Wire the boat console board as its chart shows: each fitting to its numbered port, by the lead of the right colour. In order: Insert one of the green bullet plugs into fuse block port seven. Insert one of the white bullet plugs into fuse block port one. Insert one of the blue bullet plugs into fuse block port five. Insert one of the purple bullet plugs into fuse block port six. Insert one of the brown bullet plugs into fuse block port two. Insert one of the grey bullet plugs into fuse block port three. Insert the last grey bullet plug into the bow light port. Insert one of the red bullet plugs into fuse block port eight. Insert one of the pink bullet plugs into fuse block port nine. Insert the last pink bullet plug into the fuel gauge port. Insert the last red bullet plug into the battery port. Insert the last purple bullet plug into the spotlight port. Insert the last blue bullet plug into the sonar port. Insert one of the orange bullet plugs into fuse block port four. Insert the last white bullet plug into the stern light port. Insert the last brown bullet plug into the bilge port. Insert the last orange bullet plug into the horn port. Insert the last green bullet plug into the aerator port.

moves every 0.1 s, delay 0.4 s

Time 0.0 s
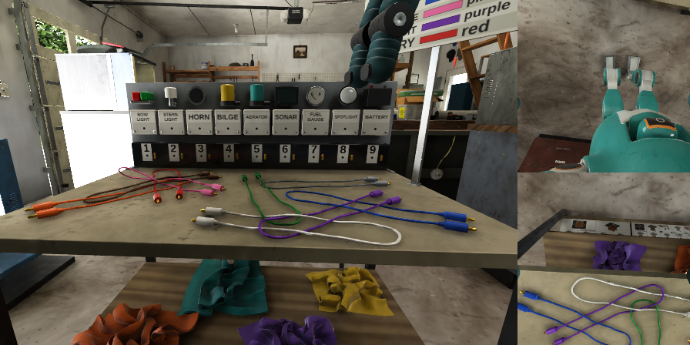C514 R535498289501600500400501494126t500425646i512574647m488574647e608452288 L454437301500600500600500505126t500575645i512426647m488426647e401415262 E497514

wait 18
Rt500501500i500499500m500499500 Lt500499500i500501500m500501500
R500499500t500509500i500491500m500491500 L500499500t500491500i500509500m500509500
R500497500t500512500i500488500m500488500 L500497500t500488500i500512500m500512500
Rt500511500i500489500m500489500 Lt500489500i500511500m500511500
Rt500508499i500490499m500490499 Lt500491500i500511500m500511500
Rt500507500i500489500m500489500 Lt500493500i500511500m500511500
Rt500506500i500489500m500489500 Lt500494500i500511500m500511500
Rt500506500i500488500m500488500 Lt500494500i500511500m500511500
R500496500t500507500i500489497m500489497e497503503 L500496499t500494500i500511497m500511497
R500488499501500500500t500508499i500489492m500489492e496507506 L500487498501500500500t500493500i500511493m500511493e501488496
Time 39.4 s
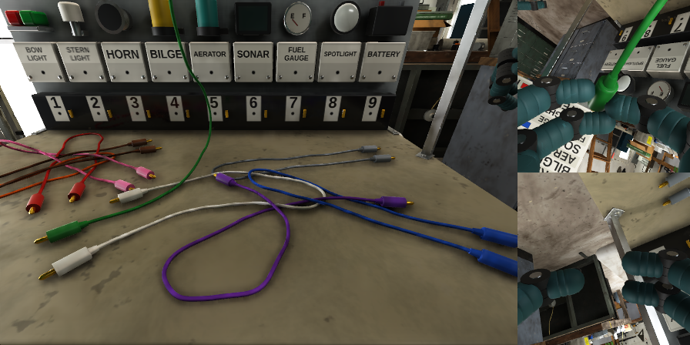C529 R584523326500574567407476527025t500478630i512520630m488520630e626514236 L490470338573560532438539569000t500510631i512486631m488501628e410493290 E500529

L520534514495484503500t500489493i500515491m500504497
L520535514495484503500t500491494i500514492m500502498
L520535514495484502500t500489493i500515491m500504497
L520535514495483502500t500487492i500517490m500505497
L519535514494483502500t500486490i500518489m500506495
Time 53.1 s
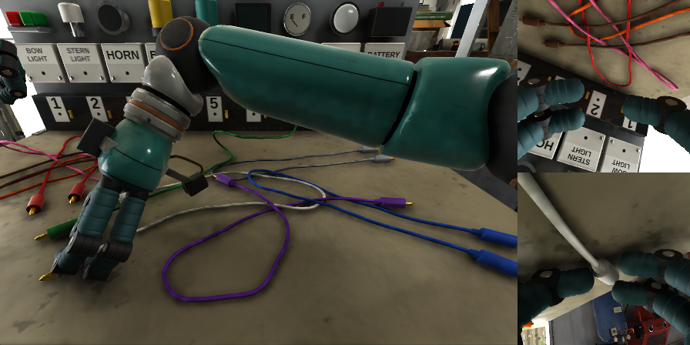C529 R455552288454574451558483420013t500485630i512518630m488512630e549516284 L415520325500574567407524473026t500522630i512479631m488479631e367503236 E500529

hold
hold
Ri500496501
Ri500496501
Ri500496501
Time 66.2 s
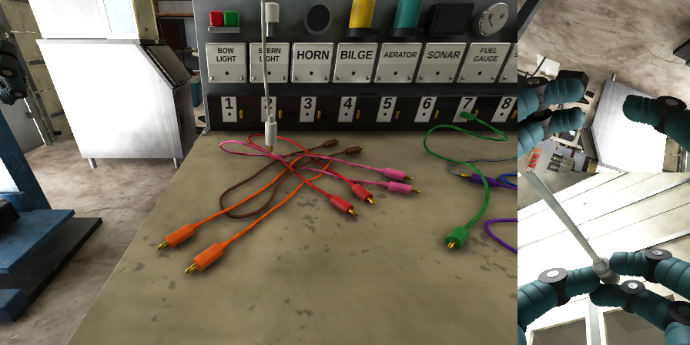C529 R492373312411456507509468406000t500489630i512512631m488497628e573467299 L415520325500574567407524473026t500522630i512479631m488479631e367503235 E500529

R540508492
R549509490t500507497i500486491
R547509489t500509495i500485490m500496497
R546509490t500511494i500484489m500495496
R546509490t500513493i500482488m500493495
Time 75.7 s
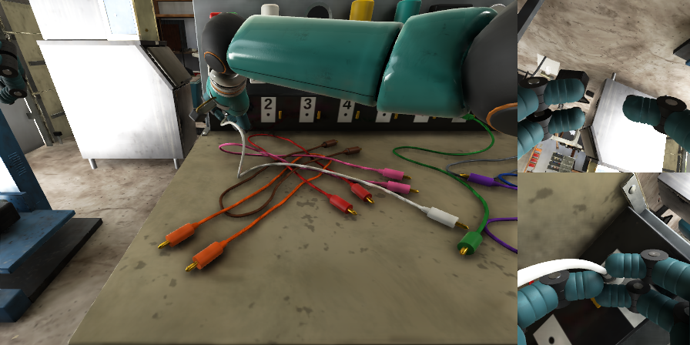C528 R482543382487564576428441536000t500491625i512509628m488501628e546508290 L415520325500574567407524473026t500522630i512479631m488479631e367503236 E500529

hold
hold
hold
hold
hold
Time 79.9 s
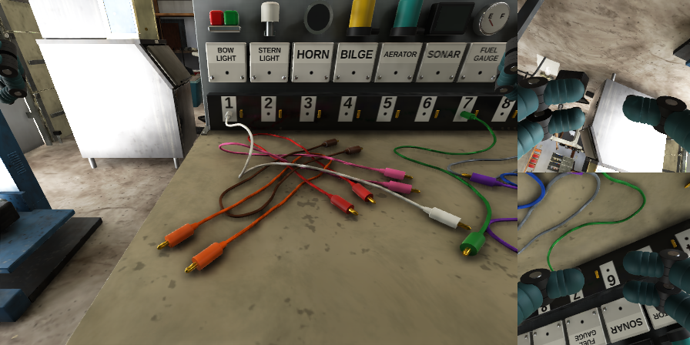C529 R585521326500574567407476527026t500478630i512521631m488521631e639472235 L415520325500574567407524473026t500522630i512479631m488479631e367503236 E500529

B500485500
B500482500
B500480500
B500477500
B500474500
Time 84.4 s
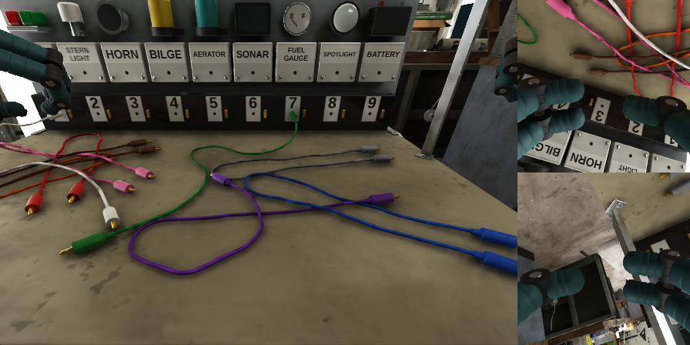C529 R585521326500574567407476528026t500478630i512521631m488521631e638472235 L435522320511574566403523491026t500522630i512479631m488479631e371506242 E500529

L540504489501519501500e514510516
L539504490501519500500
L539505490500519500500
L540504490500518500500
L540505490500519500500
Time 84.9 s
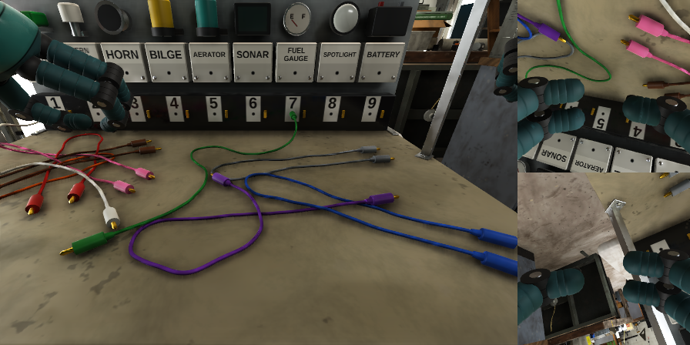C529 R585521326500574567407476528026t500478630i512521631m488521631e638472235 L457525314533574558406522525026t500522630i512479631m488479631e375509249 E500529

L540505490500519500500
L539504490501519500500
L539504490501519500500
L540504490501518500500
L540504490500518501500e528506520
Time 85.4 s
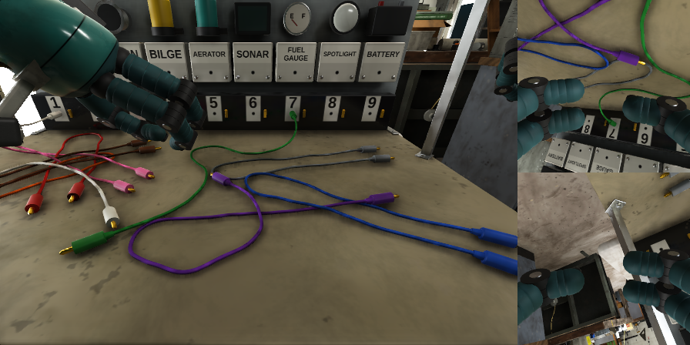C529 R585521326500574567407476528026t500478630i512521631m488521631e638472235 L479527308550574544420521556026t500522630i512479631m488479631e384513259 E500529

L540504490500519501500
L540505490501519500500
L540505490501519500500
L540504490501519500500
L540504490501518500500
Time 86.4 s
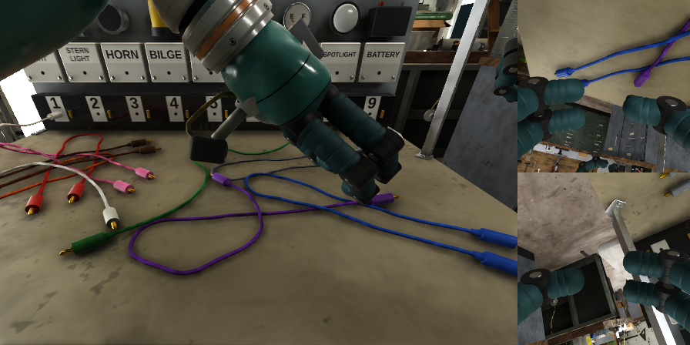C529 R585521326500574567407476528026t500478630i512521631m488521631e638472235 L523532296567574503476518595026t500522630i512479631m488479631e414516280 E500529

L542510489501514500500
L539515490501509500500
L526519493500504499500
L512519497500501499500
L503513499
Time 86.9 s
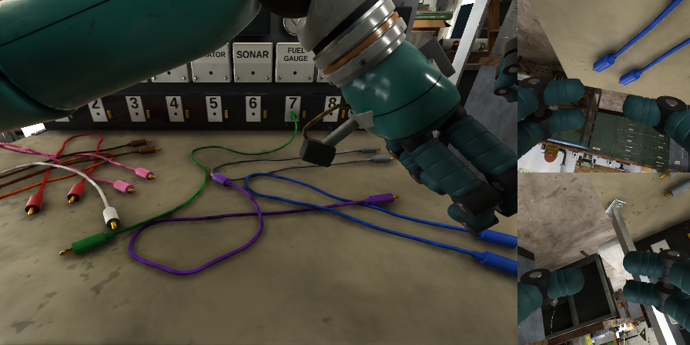C529 R585521326500574567407476528026t500478630i512521631m488521631e638472235 L546535291564574481509517598026t500522630i512479631m488479631e436513287 E500529

hold
hold
hold
L500503503500505500500
L500505505500510500500
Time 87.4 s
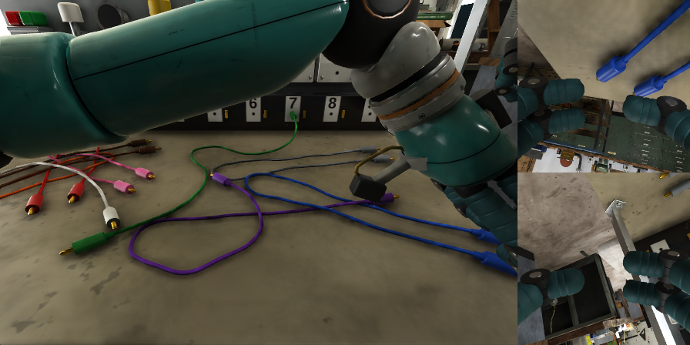C529 R585521326500574567407476528026t500478630i512521631m488521631e639472235 L556543288563574477515516597026t500522630i512479631m488479631e447515286 E500529

L501506506500512500500
L501507505500512500500
L501511503500508501500
L501515501
L505511496
L509506493
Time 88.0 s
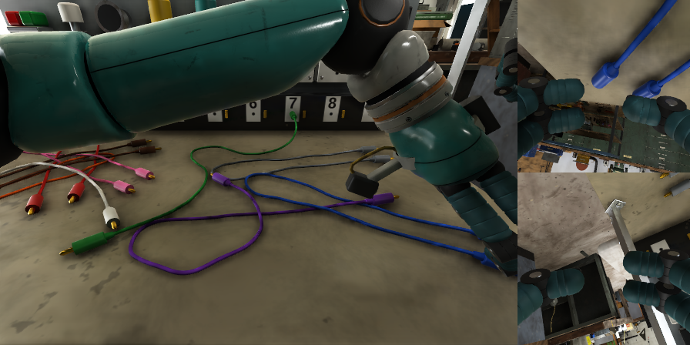C529 R585521326500574567407476528026t500478630i512521631m488521631e639472235 L556545289560574470527516595026t500522630i512479631m488479631e449513286 E500529

L508504494
L505504496
L502504498
L501504499500500500500
hold
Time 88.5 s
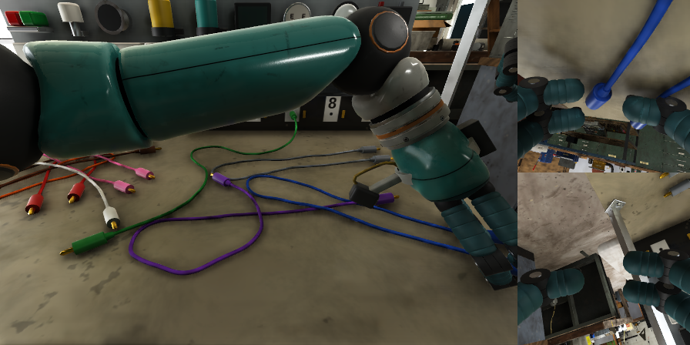C529 R585521326500574567407476528026t500478630i512521631m488521631e639472235 L558550289558574466533517593026t500522630i512479631m488479631e454514285 E500529

L500503500t500495500i500505500m500505500
hold
Lm500505499
Lt500497500i500504500m500505499
Lt500498500i500504501m500505500
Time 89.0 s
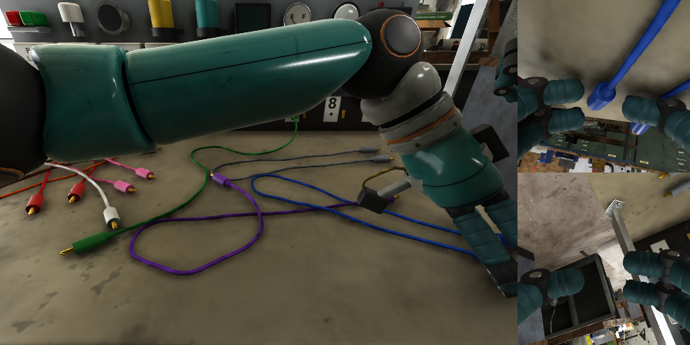C529 R585521326500574567407476528026t500478630i512521631m488521631e639472235 L559551288558574467533516593025t500521629i512479630m488479631e454514285 E500529

Lt500498500i500504501m500505500
Lt500497500i500504501m500505500
Lt500497500i500505500m500505500
Lt500496500m500505500
Lt500496500i500505500m500505500
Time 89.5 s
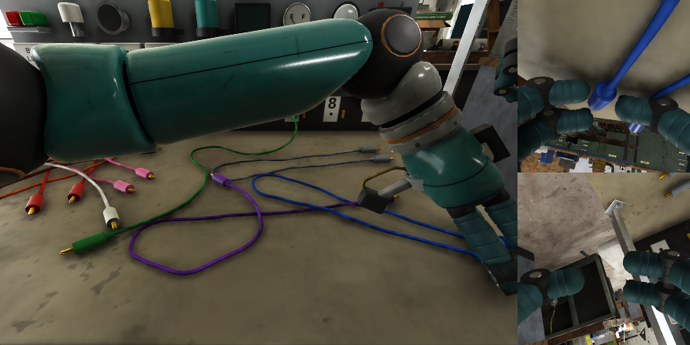C529 R585521326500574567407476528026t500478630i512521631m488521631e639472235 L559551288558574466533516593015t500516629i512483630m488486630e455514285 E500529

Lt500501500i500504501m500505500
Li500501501m500505500
Li500499501m500505501
Lt500497498i500502499m500501499
Lt500489494i500508497m500505496
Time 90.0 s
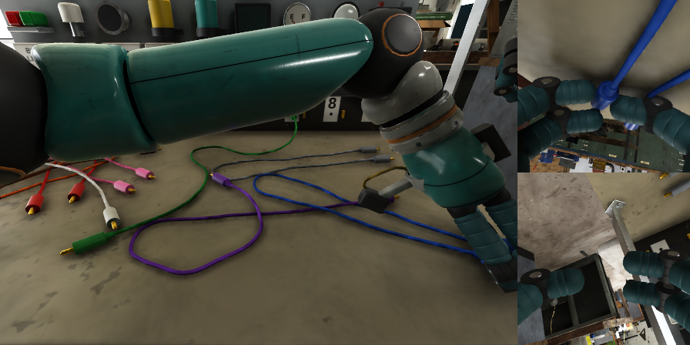C529 R585521326500574567407476528026t500478630i512521631m488521631e639472235 L559551288558574466534516593006t500512630i512487630m488493630e455514285 E500529

Lt500483490i500513494m500509493
Lt500483489i500515493m500511492
Li500516492
L499503500t500483488i500517492m500508495
hold
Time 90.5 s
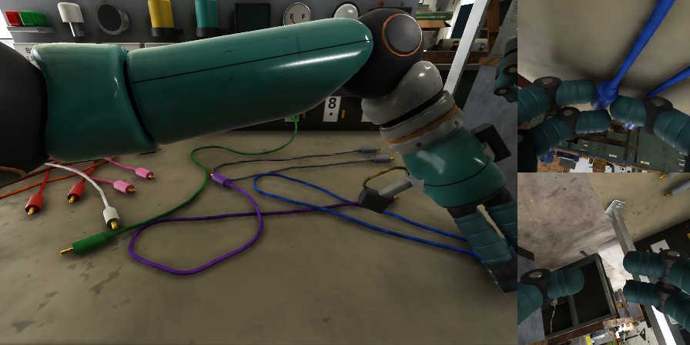C529 R585521326500574567407476528026t500478630i512521631m488521631e639472235 L559551288558574466534516593002t500512628i512487629m488499629e455514285 E500529

hold
hold
L499502500
hold
L499500500
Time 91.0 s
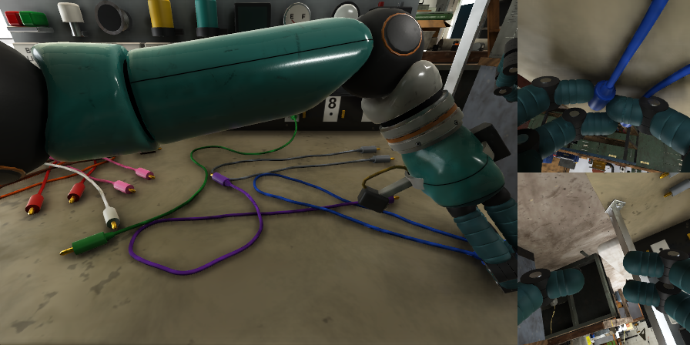C529 R585521326500574567407476528026t500478630i512521631m488521631e639472235 L559550288558574466533516593000t500510629i512486630m488503628e455514285 E500529

L499497500t500484489i500518491m500508494
L500491500
L500483500t500487491i500516492m500506496
L500477500t500489492i500515493m500505496
L500475500
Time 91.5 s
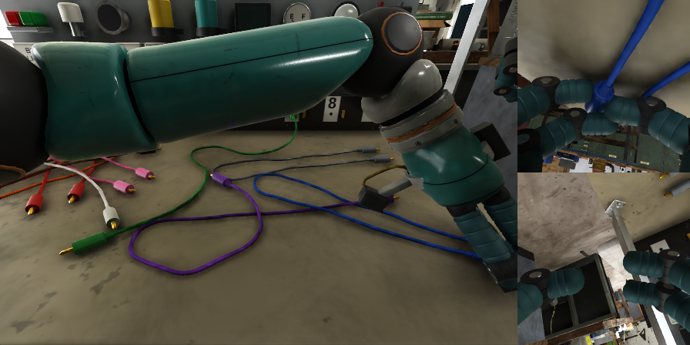C529 R585521326500574567407476528026t500478630i512521631m488521631e639472235 L559550288558574466534516593000t500509628i512486631m488503628e455514285 E500529

L501481500
hold
L500498500
hold
hold
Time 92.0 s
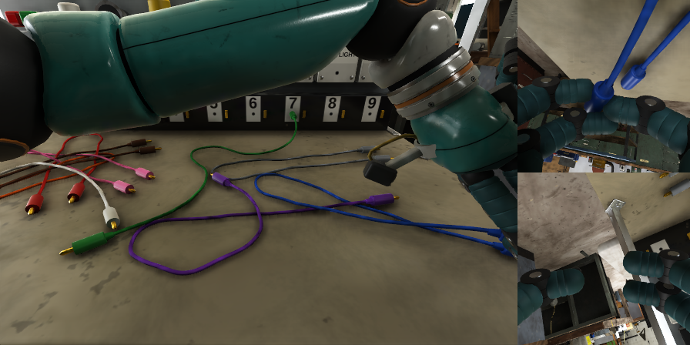C529 R585521326500574567407476528026t500478630i512521631m488521631e639472235 L559541288558574466533516593000t500508629i512486631m488503628e454510287 E500529

L500486501498498498500
L499471502496496496500
L498459503495495493500
L497453504494494491500
L497450504492493488500
L497451505491492486500
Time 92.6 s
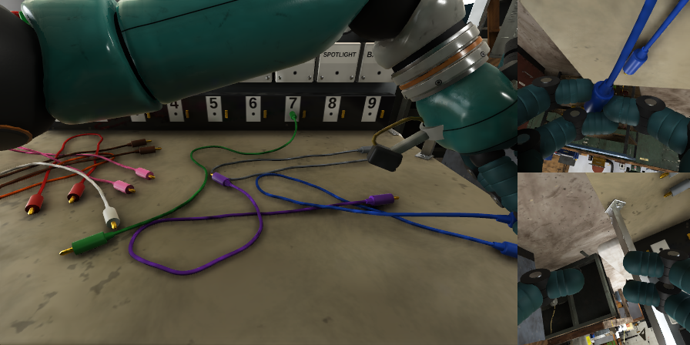C529 R585521326500574567407476528026t500478630i512521631m488521631e638472235 L559537288559573466532517593000t500508629i512486631m488503628e454509288 E500529

L496454506491493486500t500488491m500506496
L496454506492493485500t500489492m500505496
L496455506492493485500
L496455506493493484500t500488492m500506496
L497455506493493484500t500489492m500505496
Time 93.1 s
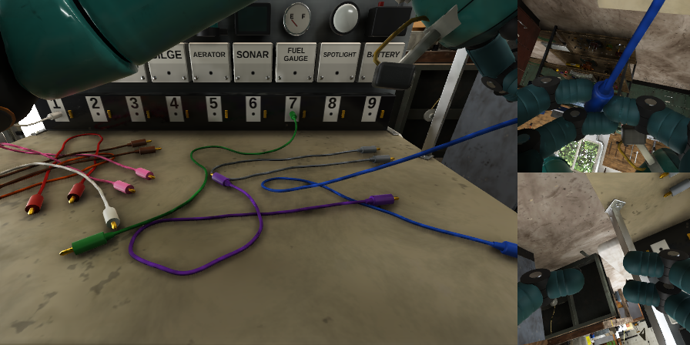C529 R585521326500574567407476527026t500478630i512521631m488521631e639472235 L558511290575557466525523594000t500509629i512486631m488503628e448508289 E500529

L497455506493493484500
L497455506494494484500
L497456507495494484500
L497456506495493483500
L497456506495493483500
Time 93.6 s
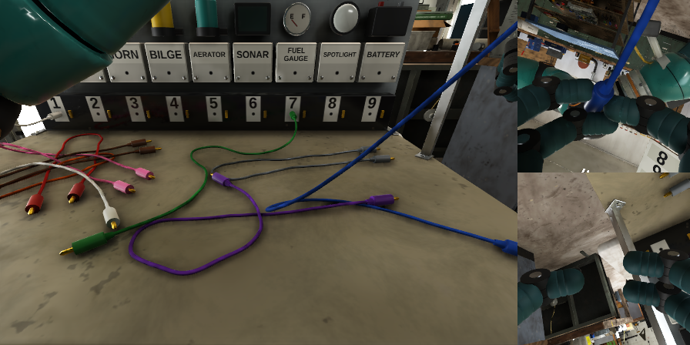C529 R585521326500574567407476528026t500478630i512521631m488521631e639472235 L556488293590531471520529593000t500509629i512486631m488503628e445511288 E500529

L497454506496493483500t500488491m500506496
L497453506497492484500t500489492m500505496
L497450505498490487500
L497447505499488490500
L497446504499486493500
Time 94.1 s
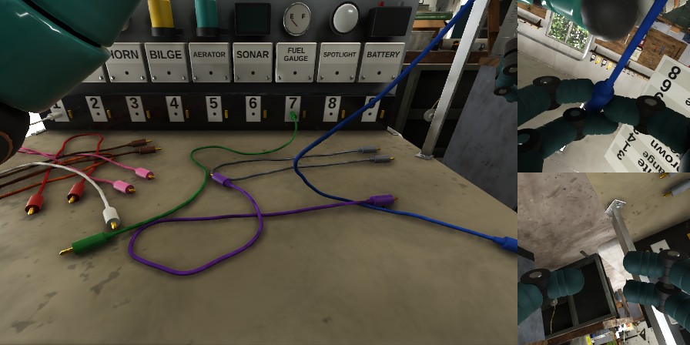C529 R585521326500574567407476528026t500478630i512521631m488521631e639472235 L555463297598500481518534592000t500509629i512486631m488503628e447514286 E500529

L497446505500485494500e521477509
L497445505500485494500t500488491e527475506
L498445505500486494500e529472505
L498446505501485494500t500486490i500517492m500507495e528469504
L497447507501485494500t500485489i500518491m500508494e527467502
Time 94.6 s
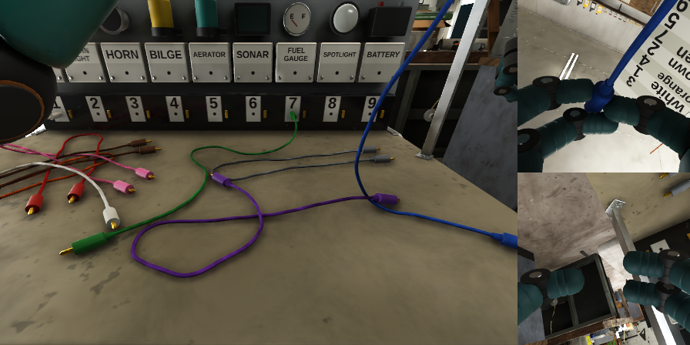C529 R585521326500574567407476528026t500478630i512521631m488521631e639472235 L553433301597475502507534594000t500509629i512486631m488503628e453507289 E500529

L497446506501485494500t500484488i500519490e526463501
L498447505501485495500t500483487m500509493e524461500
L498449505502486495500e522461498
L498452504503487495500
L498460504502489496500
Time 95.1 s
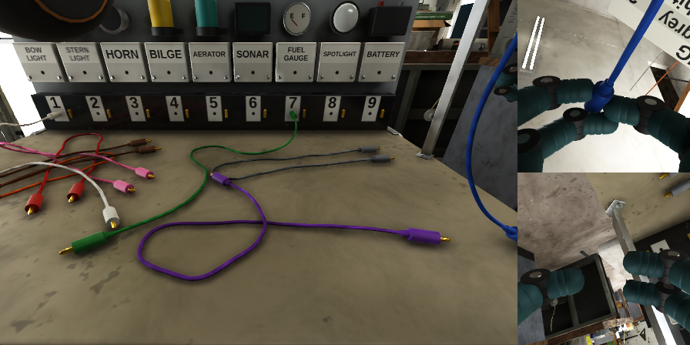C529 R585521326500574567407476528026t500478630i512521631m488521631e638472235 L551403304590465527485533593000t500509629i512486632m488503628e468491292 E500529

L498470503501492498500
L499484502501496499500t500485488i500518490m500508494
Lt500488491i500515492m500505496
Lt500488492
hold
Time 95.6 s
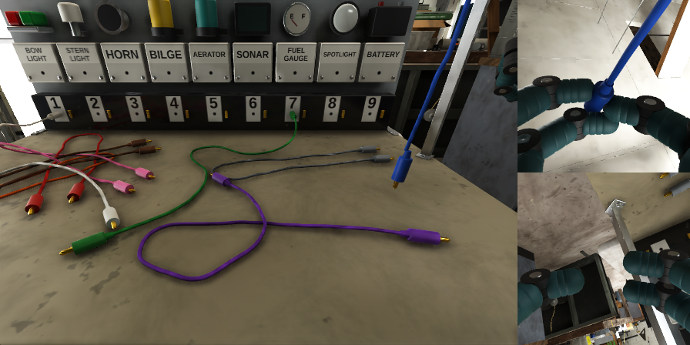C529 R585521326500574567407476528026t500478630i512521631m488521631e638472235 L549376307577456546466532588000t500508629i512486632m488503628e478471291 E500529

hold
hold
hold
hold
hold
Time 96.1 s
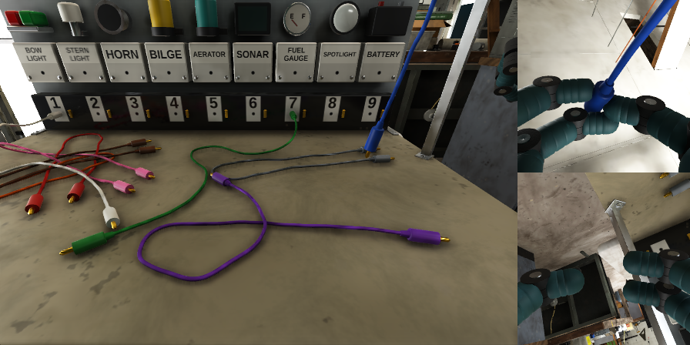C529 R585521326500574567407476528026t500478630i512521631m488521631e639472235 L549372308575455548463532587000t500509629i512486632m488503628e478467291 E500529

hold
hold
hold
hold
hold
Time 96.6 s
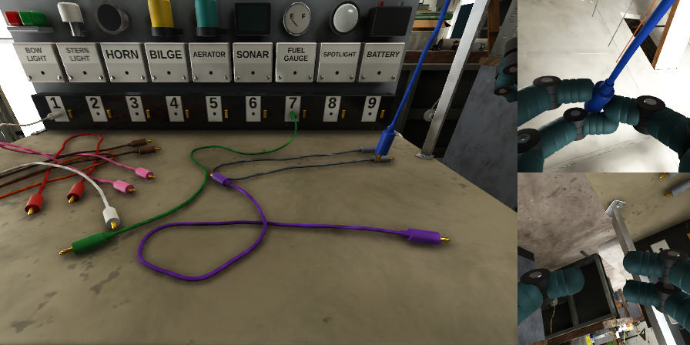C529 R585521326500574567407476528026t500478630i512521631m488521631e639472235 L549372308575455548463532587000t500509629i512486632m488503628e478467291 E500529

hold
hold
hold
hold
hold
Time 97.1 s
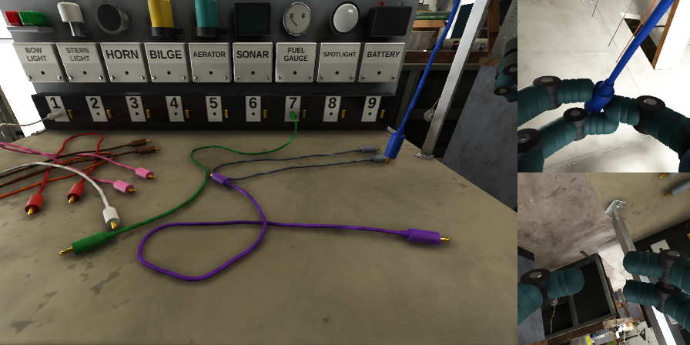C529 R585521326500574567407476528026t500478630i512521631m488521631e639472235 L549372308575455548463532587000t500509629i512486632m488503628e478467291 E500529

hold
hold
hold
hold
hold
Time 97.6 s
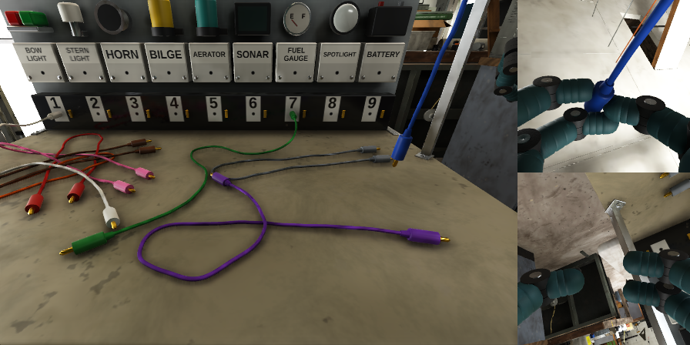C529 R585521326500574567407476528026t500478630i512521631m488521631e639472235 L549372308575455548463532587000t500509629i512486632m488503628e478467291 E500529

hold
hold
hold
hold
hold
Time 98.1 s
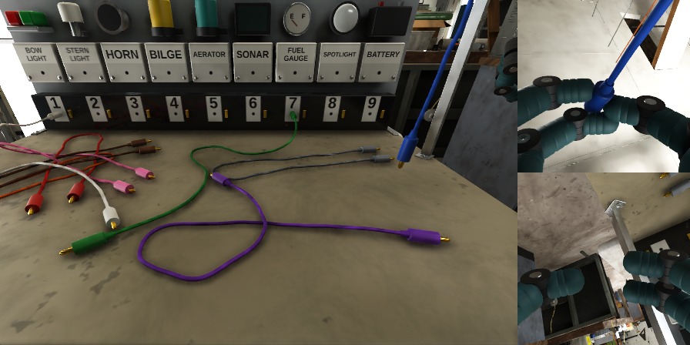C529 R585521326500574567407476528026t500478630i512521631m488521631e639472235 L549372308575455548463532587000t500509629i512486632m488503628e478467291 E500529

hold
hold
hold
hold
hold
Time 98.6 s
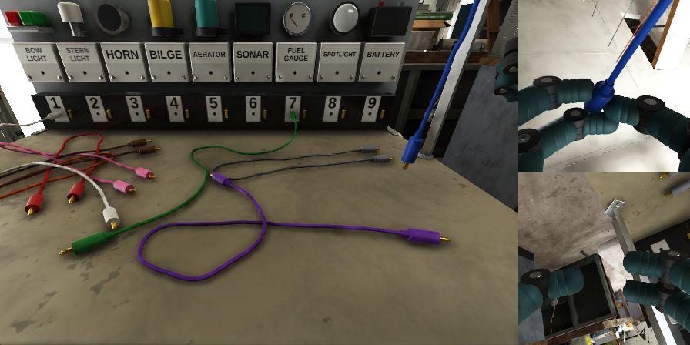C529 R585521326500574567407476528026t500478630i512521631m488521631e639472235 L549372308575455548463532587000t500509629i512486632m488503628e478467291 E500529

hold
hold
hold
hold
hold
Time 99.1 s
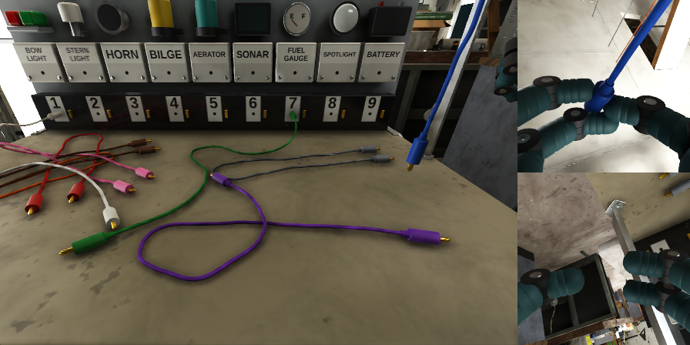C529 R585521326500574567407476528026t500478630i512521631m488521631e639472235 L549372308575455548463532587000t500509629i512486632m488503628e478467291 E500529

hold
hold
hold
hold
hold
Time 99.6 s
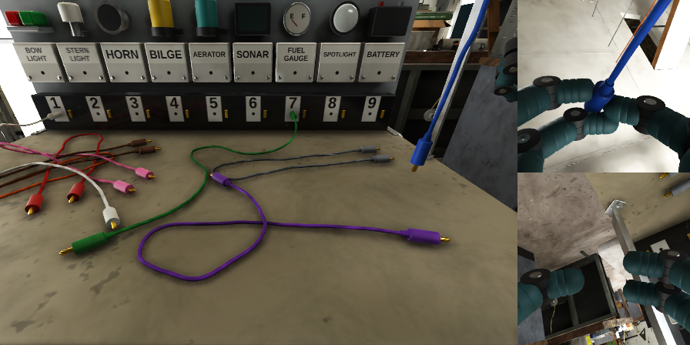C529 R585521326500574567407476528026t500478630i512521631m488521631e639472235 L549372308575455548463532587000t500509629i512486632m488503628e478467291 E500529

hold
hold
hold
hold
hold
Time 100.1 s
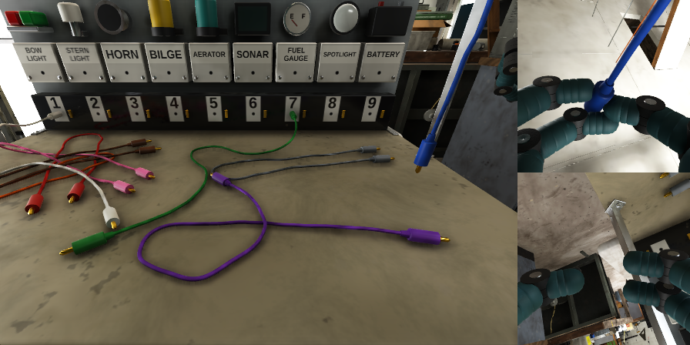C529 R585521326500574567407476528026t500478630i512521631m488521631e639472235 L549372308575455548463532587000t500509629i512486632m488503628e478467291 E500529

hold
hold
hold
hold
hold
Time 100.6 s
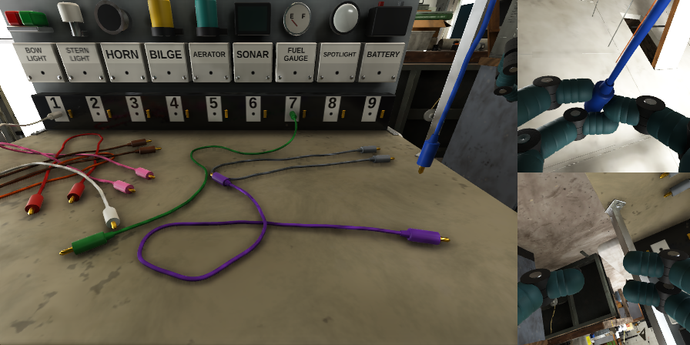C529 R585521326500574567407476528026t500478630i512521631m488521631e639472235 L549372308575455548463532587000t500509629i512486632m488503628e478467291 E500529

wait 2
L504504502
L509508504
L511509505
L510509505
L510509505
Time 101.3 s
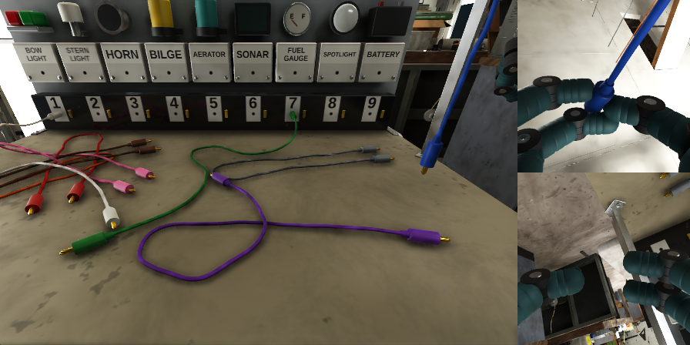C529 R585521326500574567407476528026t500478630i512521631m488521631e639472235 L549372308575455548463532587000t500509629i512486632m488503628e478467291 E500529

L510510505
L510509505
L510509505
L510509504
L510510505
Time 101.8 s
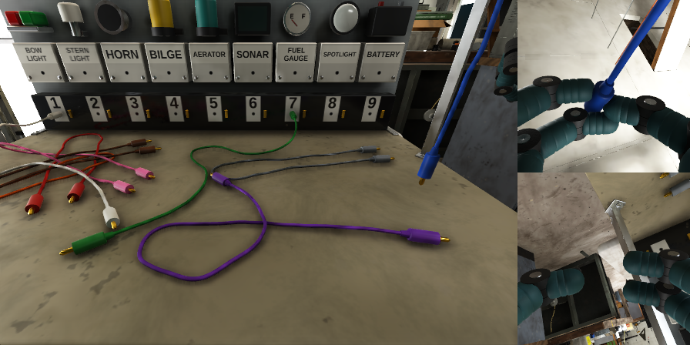C529 R585521326500574567407476528026t500478630i512521631m488521631e639472235 L554377310575455548463532587000t500509629i512486632m488503628e480471290 E500529

L509509505
L509509505
L510509505
L508510505
L497512506498500502500
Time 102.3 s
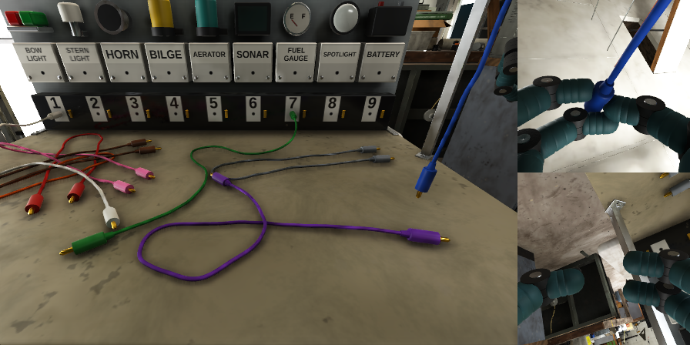C529 R585521326500574567407476528026t500478630i512521631m488521631e639472235 L560382313575455548463532587000t500509629i512486632m488503628e482474289 E500529

L483516507497500504500
L471521509496501507500
L464527511494502509500t500487491i500516492m500506496e468514513
L461531512493502511500t500485489i500517491m500507494e465514512
L461534512493502512500t500484488i500519490m500509494
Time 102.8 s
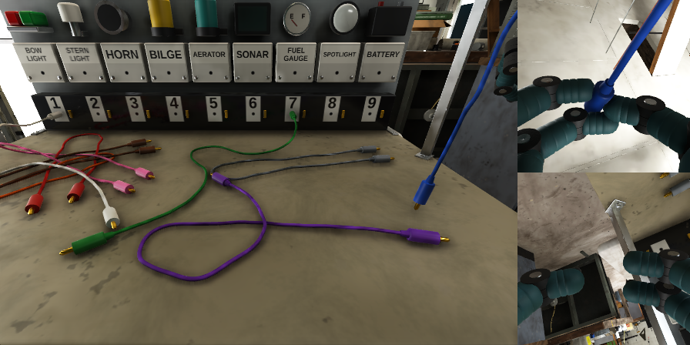C529 R585521326500574567407475528026t500478630i512521631m488521631e638472235 L563387316576457549463533587000t500509629i512486632m488503628e482478288 E500529

L462536511493502512500t500483487i500519489m500509493
L463538510492502512500
L465539509492502514500
L468541509491503516500e466508503
L470542508491503516500e470507501
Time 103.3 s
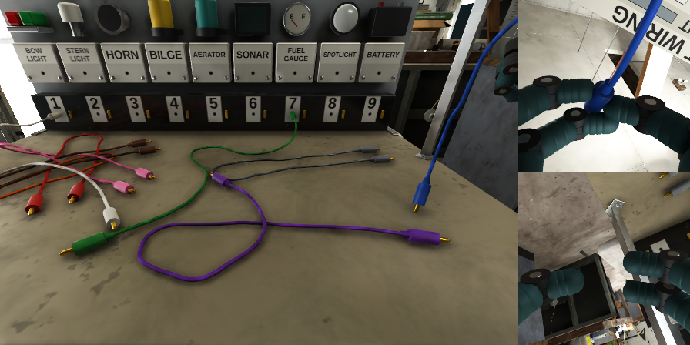C529 R585521326500574567407475527026t500478630i512521631m488521631e639472235 L546401321582473550460535585000t500508629i512486632m488503628e465485295 E500529

L472544507491503516500e471507500
L474544506491503516500e472506499
L475545506491503517500e474506498
L475546506491502517500e476505497
L475546507492502517500e478505496
